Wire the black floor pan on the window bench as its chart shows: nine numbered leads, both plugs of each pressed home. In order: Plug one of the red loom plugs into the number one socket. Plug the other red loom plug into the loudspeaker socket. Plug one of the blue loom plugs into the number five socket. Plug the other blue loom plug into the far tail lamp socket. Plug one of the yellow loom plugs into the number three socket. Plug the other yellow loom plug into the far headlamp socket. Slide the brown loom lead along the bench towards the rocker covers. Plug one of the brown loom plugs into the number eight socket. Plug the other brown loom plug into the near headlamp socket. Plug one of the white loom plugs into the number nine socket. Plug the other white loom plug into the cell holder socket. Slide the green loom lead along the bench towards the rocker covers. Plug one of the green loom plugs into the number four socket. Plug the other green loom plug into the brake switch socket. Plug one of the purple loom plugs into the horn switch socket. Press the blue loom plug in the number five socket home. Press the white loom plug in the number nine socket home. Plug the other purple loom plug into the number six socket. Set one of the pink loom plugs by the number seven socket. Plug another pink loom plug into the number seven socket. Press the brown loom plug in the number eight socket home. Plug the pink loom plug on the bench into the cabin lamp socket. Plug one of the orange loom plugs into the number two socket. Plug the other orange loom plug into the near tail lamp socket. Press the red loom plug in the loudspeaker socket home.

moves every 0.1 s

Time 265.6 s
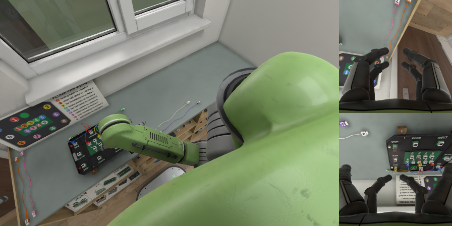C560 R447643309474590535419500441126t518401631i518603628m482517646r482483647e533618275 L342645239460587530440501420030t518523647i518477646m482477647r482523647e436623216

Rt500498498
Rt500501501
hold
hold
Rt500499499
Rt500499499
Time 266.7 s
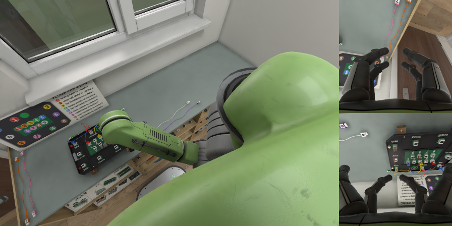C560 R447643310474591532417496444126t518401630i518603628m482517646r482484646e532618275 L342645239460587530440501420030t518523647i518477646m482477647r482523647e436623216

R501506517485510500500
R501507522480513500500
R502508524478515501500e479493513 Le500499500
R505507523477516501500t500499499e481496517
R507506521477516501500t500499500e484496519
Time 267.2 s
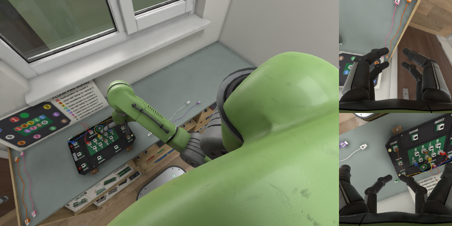C560 R449648321479598502406480471126t518401631i518603628m482517646r482484646e524615280 L342645239460587530440501420030t518523647i518477646m482477647r482523647e436623216

R509503519477515500500e486494519
R511502516477515501500t500499499e490494520
R513500513476516501500t500498498e494492518 Le501500500
R515499510476516500500
R517498508477515500500t500501500e501490515 Le499502500
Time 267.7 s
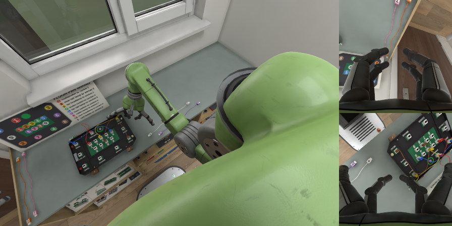C560 R454650327474591468403475508126t518399629i518603628m482517646r482484646e519612289 L342647239460587530440501420030t518523647i518477646m482477647r482523647e437624216

R520500506477515501500t500501501
R522502504477516501500e506497510
R524506501476516500500t500502501
R526513498476515500500t500501500
R528520495477515500500t500499499
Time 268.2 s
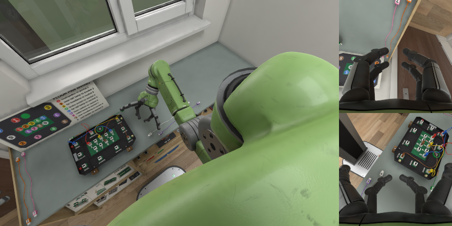C560 R466653327461571442411486543126t518401631i518603628m482517646r482484646e523608294 L342646239460587530440501420030t518523647i518477646m482477647r482523647e437624216

R528529493479514500500t500501500
R525534493481513501500t500501500
R520533494485509501500t500501501
R514528495490506500500
R508520497495503499500
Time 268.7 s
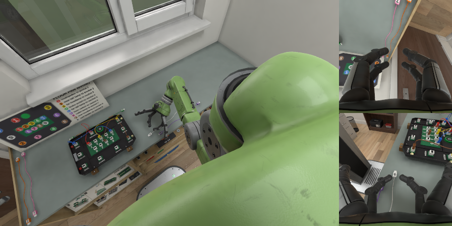C560 R475668324449553433420500560126t518401631i518603628m482517646r482484646e527613295 L342646239460587530440500420030t518523647i518477646m482477647r482523647e436624216

R503513499
R501506500t500499499
hold
Rt500499500
hold
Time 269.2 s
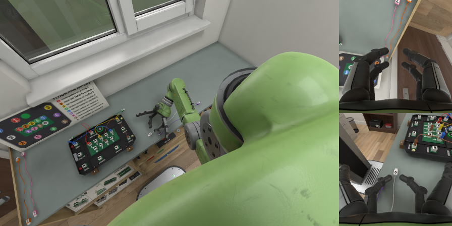C560 R476670324449553433420501561126t518400631i518603628m482517646r482484646e527615295 L342646239460587530440500420030t518523647i518477646m482477647r482523647e436624216

hold
Rt500499499
Rt500498498
hold
R501500499
R499502497500500501500
R497505494499500501500
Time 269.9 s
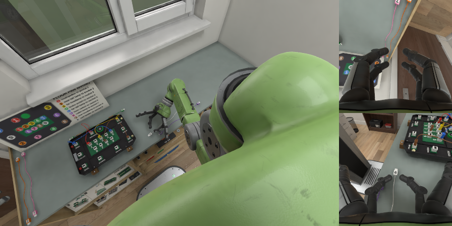C560 R475671324449553433420500560126t518398629i518603628m482517646r482484646e527615295 L342646239460587530440500420030t518523647i518477646m482477647r482523647e436624216

R495508491498500502500
R494510490498500502500
R495511492
R497509495499500501500
R499507497
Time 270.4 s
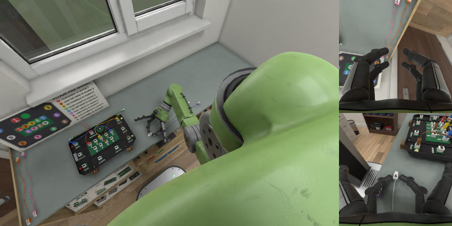C560 R473676320448550431420500560126t518398629i518603628m482517646r482484646e526619294 L342646239460587530440500420030t518523647i518477646m482477647r482523647e436624216

R500504498
R500502499
hold
hold
Rm500500501
Rm500491500r500510499
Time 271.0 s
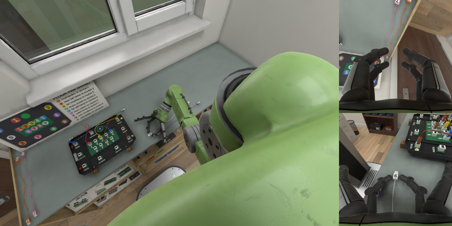C560 R472676320448550431420500560126t518398629i518603628m482516646r482483647e526619294 L342647239460587530440500420030t518523647i518477646m482477647r482523647e436624216

Rm500487496r500515495
Rm500488496r500513495
Rr500510496
hold
Rr500508497
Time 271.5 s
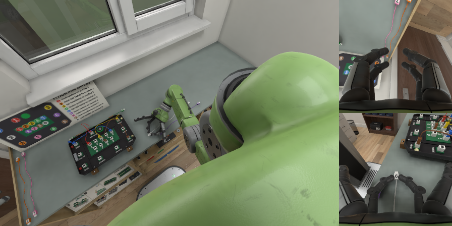C560 R472676320448550431420500560126t518398629i518603628m482514647r482490645e526619294 L342646239460587530440500420030t518523647i518477646m482477647r482523647e436624216

Rm499490496
Rm499490496
Rm499490496
Rm499490496
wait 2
R501497499
R501493499500499500500
R497484500502498500500
R493476501505497500500
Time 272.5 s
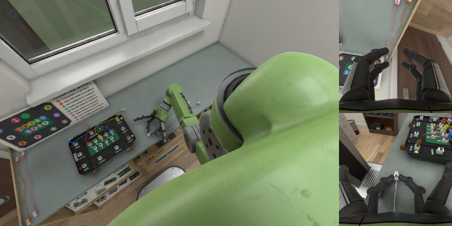C560 R472674320449551431420499559126t518398629i518603628m482513646r482490645e526618293 L342646239460587530440500420030t518523647i518477646m482477647r482523647e436624216

R485466504510495500500
R478459506514492500500
R470458507518489500500
R466462507521487500500e486492505
R465470505522486500500
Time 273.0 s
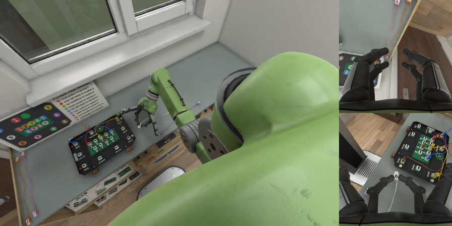C560 R460655323459569440411485544126t518398629i518603628m482513646r482490645e522610293 L342646239460587530440500420030t518523647i518477646m482477647r482523647e436624216

R467478503523485500500
R469486501524485500500
R471493499524486501500
R473497496523486501500
R475500494523486500500
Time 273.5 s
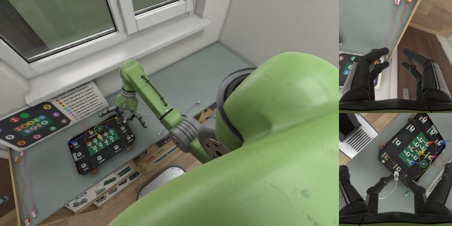C560 R444648324472589464404474510126t518398629i518603628m482513646r482490645e514611293 L342645239460587530440500420030t518523647i518477646m482477647r482523647e436624216

R478501492524486500500
R479502490525486501500
R482503487524486501500
R483504485524486500500
R485504483524486500500
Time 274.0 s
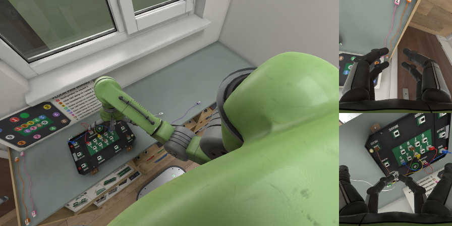C560 R432650319477597502407479471126t518398629i518603628m482513646r482490645e510621285 L342645239460587530440500420030t518523647i518477646m482477647r482523647e436624216

R487504481524486500500
R490503479523486500500
R492502479523486500500
R494502481520488501500
R496503484516491501500
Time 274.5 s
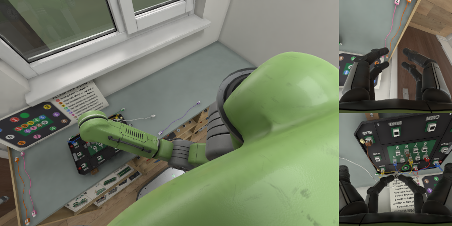C560 R427651310473591531416494446126t518398629i518603628m482513646r482490645e513627279 L342645239460587530440501420030t518523647i518477646m482477647r482523647e436624216

R498502490510494500500
R499502494506496500500
hold
hold
hold
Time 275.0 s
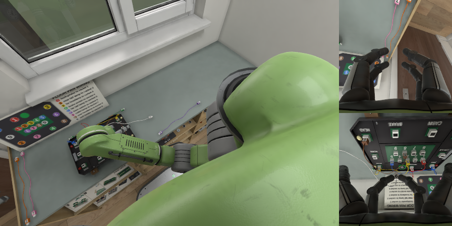C560 R426652308471587539420500440126t518398629i518603628m482513646r482490645e514629277 L342645239460587530440501420030t518523647i518477646m482477647r482523647e436624216

hold
hold
hold
hold
R501503499501500499500
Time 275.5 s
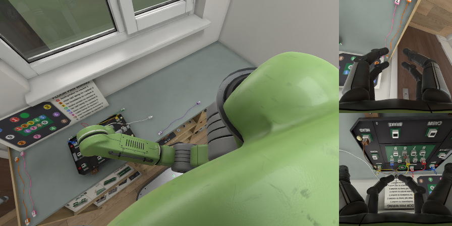C560 R426652308471587539420500440126t518398629i518603628m482513646r482490645e514629277 L342645239460587530440501420030t518523647i518477646m482477647r482523647e436624216

R501507499501500498500
R501513500501499497500
R501517500501499497500
R501520500501499497500
R501521499
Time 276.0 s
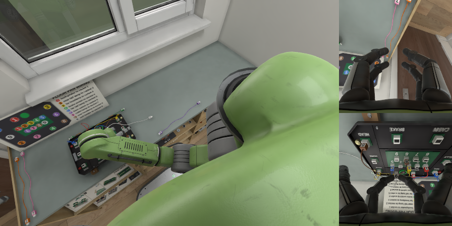C560 R426660308475588540420505440126t518398629i518603628m482513646r482490645e514630277 L342645239460587530440501420030t518523647i518477646m482477647r482523647e436624216

R502520500
R502517500
R502512500
R501507499
R501503499
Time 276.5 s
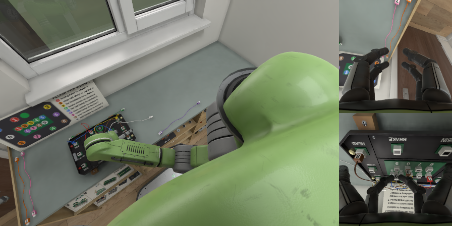C560 R426668308475588540421505439126t518398629i518603628m482513646r482490645e516632276 L342645239460587530440501420030t518523647i518477646m482477647r482523647e436624216

hold
hold
hold
hold
hold
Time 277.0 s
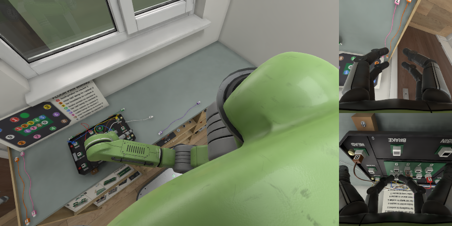C560 R426668307475588540421505439126t518398629i518603628m482513646r482490645e516632276 L342645239460587530440501420030t518523647i518477646m482477647r482523647e436624216

hold
R501500501
R501502501
R501503500
R501504500
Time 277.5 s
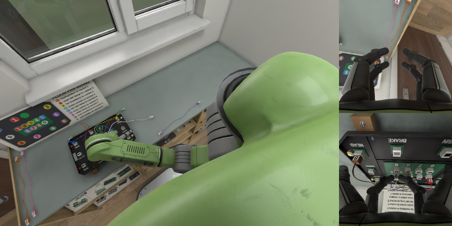C560 R426669308475588540421505439126t518398629i518603628m482513646r482490645e516633277 L342645239460587530440501420030t518523647i518477646m482477647r482523647e436624216

R501503500
R502503500
R502503500
hold
R501503500
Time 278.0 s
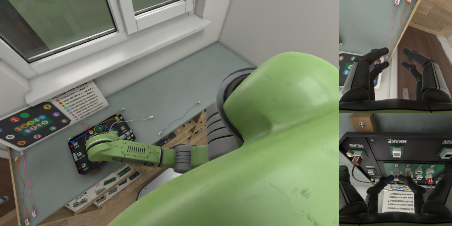C560 R426669308475588540421505439126t518398629i518603628m482513646r482490645e516633277 L342645239460587530440501420030t518523647i518477646m482477647r482523647e436624217

hold
Rm500506500r500494500
Rm500510500r500491499
Rm500509499r500492498
Rm500512501r500493499
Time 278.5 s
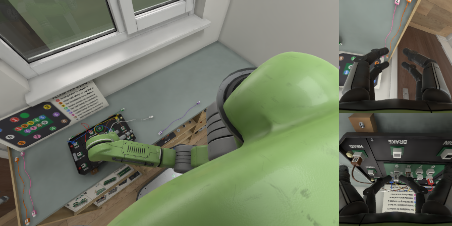C560 R426670308475588540421505440126t518398629i518603628m482515644r482482644e516633276 L342645239460587530440501420030t518523647i518477646m482477647r482523647e436624216

Rm500515503r500500501
Rm500514504r500503501
Rm500511504r500504501
Rm500508503
Rm500505503
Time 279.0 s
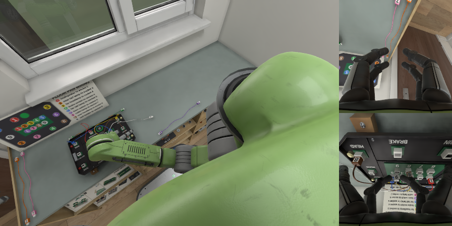C560 R426670308474588540420505440126t518398629i518603628m482518645r482484645e516633277 L341645239460587530440500420030t518523647i518477646m482477647r482523647e436624216

Rm500503503r500501500
Rm500501503
Rm500502503
Rm500505503
Rm500508503
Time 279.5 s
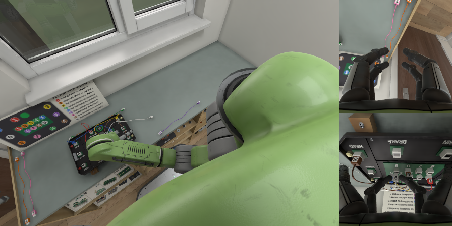C560 R426669308474588540421504439126t518398629i518603628m482514646r482485645e516633277 L342645239460587530440501420030t518523647i518477646m482477647r482523647e436624217

R501501500m500512502
R501499500m500514501
R500496500m500512500
R499493500m500512500
R499493500499500501500m500508500
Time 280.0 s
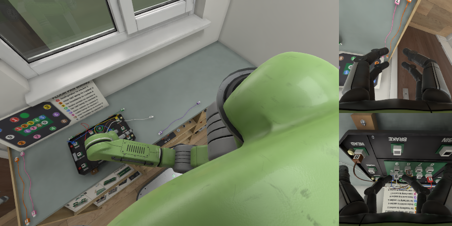C560 R426668308475588540421505439126t518398629i518603628m482523646r482485645e516632276 L342645239460587530440501420030t518523647i518477646m482477647r482523647e436624216

R499494500498502504500m500502501
R499495500498502505500m500496501
Rm500493501r500500501
Rm500494500
hold
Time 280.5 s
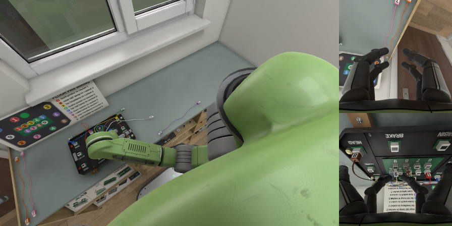C560 R425666308471588539419500441126t518398629i518603628m482519647r482485646e517632277 L342645239460587530440501420030t518523647i518477646m482477647r482523647e436624216

R502499500r500501501
Rm500491500r500509500e498503501
Rm500489499
Rm500489499r500508499
R501500500
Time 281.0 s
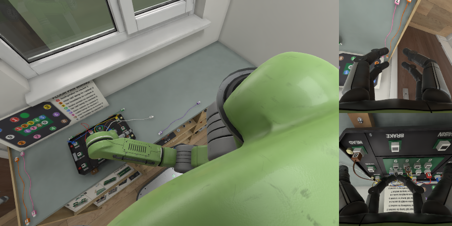C560 R425666308471588539419500441126t518398629i518603628m482509646r482493646e517633277 L342645239460587530440501420030t518523647i518477646m482477647r482523647e436624216

hold
hold
hold
Rt500499500
hold
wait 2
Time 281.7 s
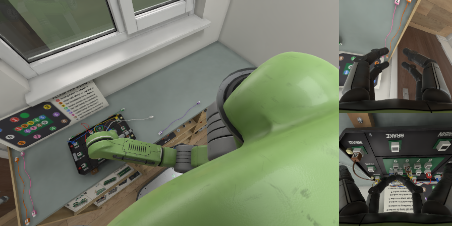C560 R425666308471588539419500441126t518397629i518603628m482508646r482493646e517633277 L342645239460587530440501420030t518523647i518477646m482477647r482523647e436624216

hold
hold
R502500500
hold
Re498502500
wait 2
Rm500510500r500490500
hold
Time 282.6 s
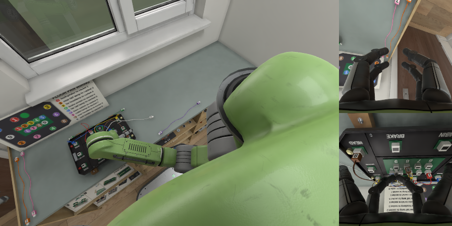C560 R425667308472588539419500441126t518397629i518603628m482509646r482492646e517633277 L342645239460587530440501420030t518523647i518477646m482477647r482523647e436624216

R501499499m500510501r500489501
Rm500506501r500493501
hold
Rm500502500
hold
Rt500501500
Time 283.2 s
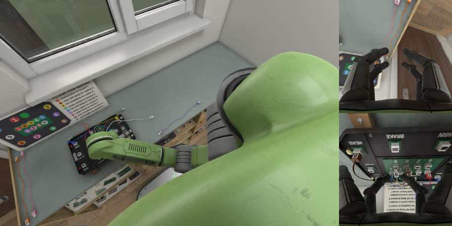C560 R425667308471588539419500441126t518397629i518603628m482519647r482481647e517633277 L342645239460587530440501420030t518523647i518477646m482477647r482523647e436624216

hold
hold
R501498501496500498500t500501501
R500497502492500495500
R498495503487500490500t500501500
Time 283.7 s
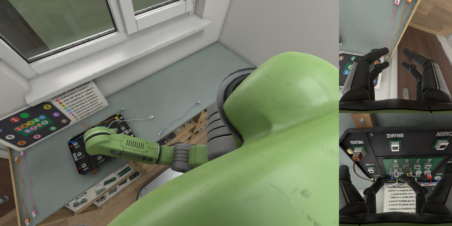C560 R425666308476592532419499441126t518399630i518603628m482520647r482481647e514632278 L342645239460587530440501420030t518523647i518477646m482477647r482523647e436624216

R497495504483500487500t500500499e466484514
R496494505481500486500t500500499e461480518
R497494505481500486500t500502501
R498494504485500489500
R499496503489500492500
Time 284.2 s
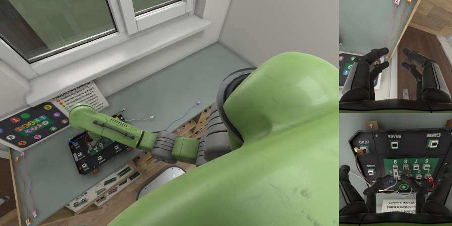C560 R424665309497600504419500441126t518401631i518603628m482519647r482481647e498623285 L342646239460587530440501420030t518523647i518477646m482477647r482523647e437624216

R500498501494500496500
hold
hold
R501499500
hold
hold
Rm500498500r500501500
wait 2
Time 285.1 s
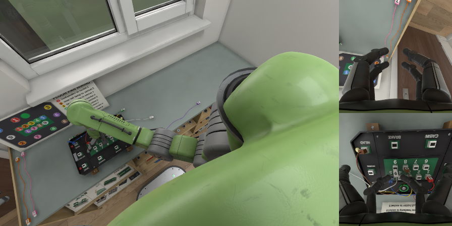C560 R424664310500600500419500441126t518402631i518603628m482518647r482481646e495620287 L342646239460587530440501420030t518523647i518477646m482477647r482523647e437624216

Rr500501500
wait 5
R501501500499500499500
R501503500
R501505500498500498500
R501506500497500498500
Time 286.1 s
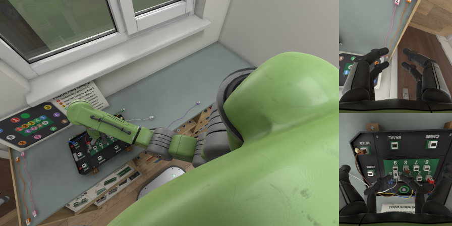C560 R424666310502600498419501441126t518402631i518603628m482518647r482482646e494620287 L342646239460587530440501420030t518523647i518477646m482477647r482523647e437624216

R500505500
R501504500
R501501500499500500500
hold
hold
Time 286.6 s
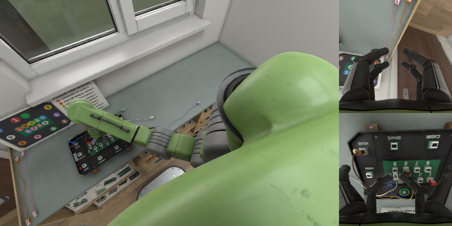C560 R423667310503600495419500441126t518402631i518603628m482518647r482482646e493620288 L342646239460587530440501420030t518523647i518477646m482477647r482523647e437624216

hold
Rm500486496r500514496
hold
Rm500486496r500514496
Rm500486494r500514495
Rm500485493
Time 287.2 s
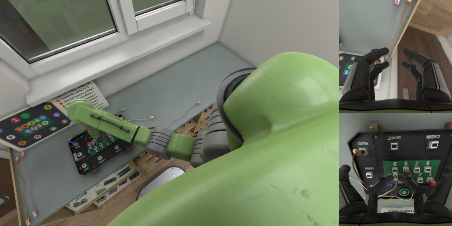C560 R423667310503600496419500441126t518402631i518603628m482512646r482488646e493620288 L342646239460587530440501420030t518523647i518477646m482477647r482523647e437624216

hold
Rm500485494r500514494
Rm500486494
hold
hold
hold
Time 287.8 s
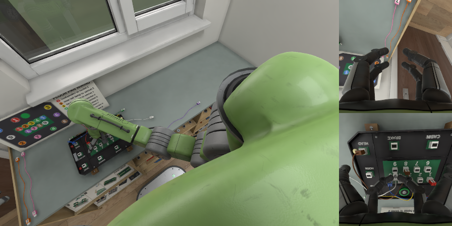C560 R423667310503600496419500441126t518402631i518603628m482511645r482488646e493620288 L342646239460587530440501420030t518523647i518477646m482477647r482523647e437624216

R502497499501500500500
R502496499503500502500
R503496498506500504500
R505498496511500508500
R506499494515500512500
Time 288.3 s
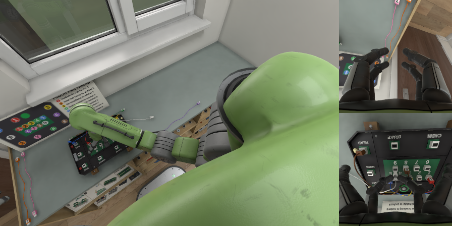C560 R424666309492599510419500441126t518402631i518603628m482511645r482488646e501625283 L342646239460587530440501420030t518523647i518477646m482477647r482523647e437624216

R506502493518500514500
R506502494519500514500
R505501496516500511500
R504500497511500508500
hold
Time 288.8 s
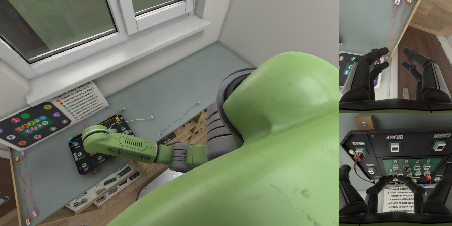C560 R425667308476592532419500441126t518402631i518603628m482511645r482488646e512632278 L342646239460587530440501420030t518523647i518477646m482477647r482523647e436624216

R501501499502500501500
hold
hold
R502499500
hold
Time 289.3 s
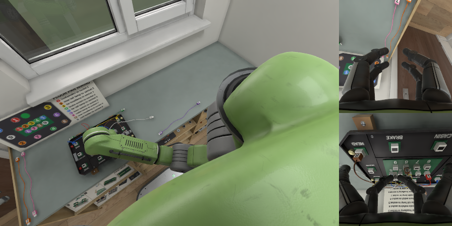C560 R425667307476591533419500441126t518402631i518603628m482511645r482488646e513633278 L342646239460587530440501420030t518523647i518477646m482477647r482523647e437624216

hold
hold
R501502500503500502500
R502505499506500504500
R502506498507499505500
R502506498506499505500
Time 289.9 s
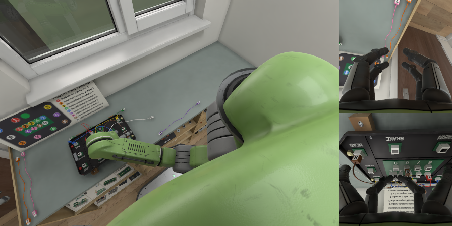C560 R426669307472588538420501441126t518402631i518603628m482511645r482488646e517635277 L342646239460587530440501420030t518523647i518477646m482477647r482523647e437624216

hold
R502501500502500501500
R501499500501500501500
hold
hold
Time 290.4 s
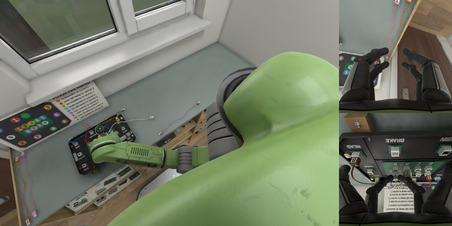C560 R426669307469586541420500440126t518402631i518603628m482511645r482488646e519635276 L342646239460587530440501420030t518523647i518477646m482477647r482523647e436624216

R501500500499501500500
R500501500498503501500
R500502500
R501504500499502500500
R501504500
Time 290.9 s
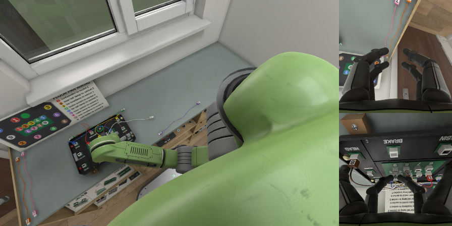C560 R425670307470586541418499443126t518402631i518603628m482511645r482488646e518635276 L342646239460587530440501420030t518523647i518477646m482477647r482523647e436624216

R501504500
hold
hold
R501503500500500500500m500504500r500494500
Rm500507500r500491499
